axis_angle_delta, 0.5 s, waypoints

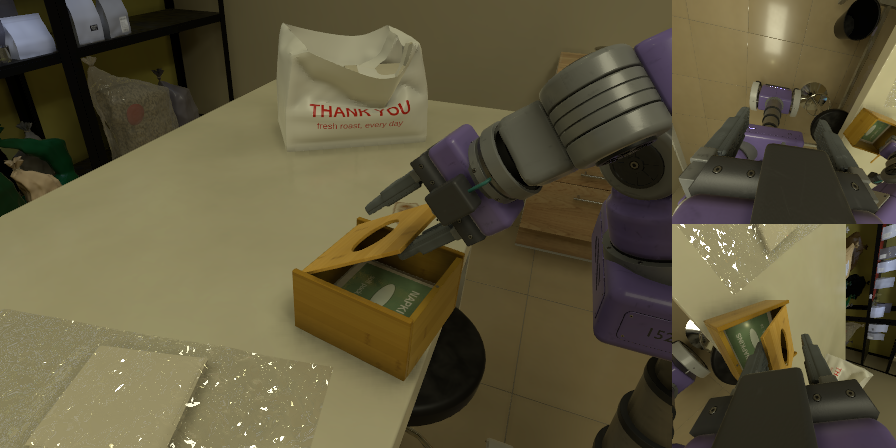R 320 -441 184, -12 -70 -70, -12 -69 71, 48. L 428 -33 335, 0 0 -100, 0 -100 0, 94. Camera 743 -326 456, -78 -34 -53, -40 91 1

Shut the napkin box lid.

right position: 0.5 3.1 -5.5; rotation: 0.99 0.00 -0.14 0.2
left position: 0.0 0.0 0.0
